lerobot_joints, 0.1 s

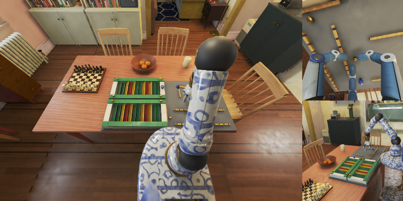R joints 1 30 -18 116 16 36 12, 456 -114 113, 0 0 -100, 75 -66 0, 28, tips 0 -22 132, 19 11 133, -19 11 133. Torso joints 522. Base. Head 0 57. Camera 10 151 782, 54 0 -84, 0 -100 0
{"j1.pos": 1.0, "j2.pos": 30.4, "j3.pos": -18.3, "j4.pos": 115.8, "j5.pos": 15.7, "j6.pos": 36.1, "j7.pos": 11.7, "grip.pos": 20, "thumb_x.pos": 0.0, "thumb_y.pos": -22.1, "thumb_z.pos": 132.3, "index_x.pos": 19.1, "index_y.pos": 11.1, "index_z.pos": 132.6, "middle_x.pos": -18.9, "middle_y.pos": 10.8, "middle_z.pos": 132.8, "t1.pos": 521.9, "forward.pos": 0.0, "left.pos": 0.0, "turn_left.pos": 0.0, "pan.pos": -0.1, "tilt.pos": 57.4}

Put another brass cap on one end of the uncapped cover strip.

{"j1.pos": 3.5, "j2.pos": 32.8, "j3.pos": -21.7, "j4.pos": 113.3, "j5.pos": 19.4, "j6.pos": 37.4, "j7.pos": 12.2, "grip.pos": 20, "thumb_x.pos": 0.0, "thumb_y.pos": -22.1, "thumb_z.pos": 132.3, "index_x.pos": 19.2, "index_y.pos": 11.1, "index_z.pos": 132.6, "middle_x.pos": -19.1, "middle_y.pos": 10.4, "middle_z.pos": 132.3, "t1.pos": 522.4, "forward.pos": -0.1, "left.pos": 0.0, "turn_left.pos": 0.0, "pan.pos": -0.1, "tilt.pos": 57.3}
